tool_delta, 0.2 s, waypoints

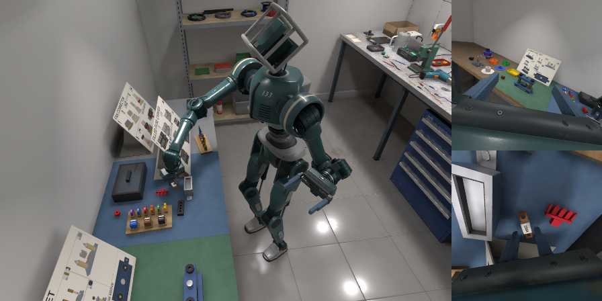R -304 994 932, -15 97 21, -82 0 -57, 31. L 216 718 582, -83 7 -56, -56 -5 83, 110. Base. Camera 1029, -3 65 76, 100 4 0

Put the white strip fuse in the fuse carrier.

R504501515500500499500 L500500500 B500500500
